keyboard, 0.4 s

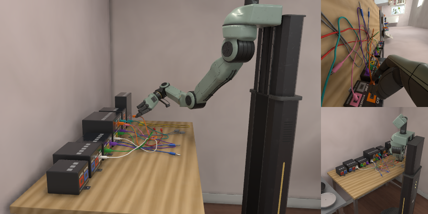R -137 407 1696, -78 63 3, -8 -5 -100, 4, tips 19 40 148, 21 73 150, 8 54 75, -14 52 68. Base. Camera 525, 0 20 98, 100 -1 0

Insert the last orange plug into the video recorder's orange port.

> a34 f6 w5 x4
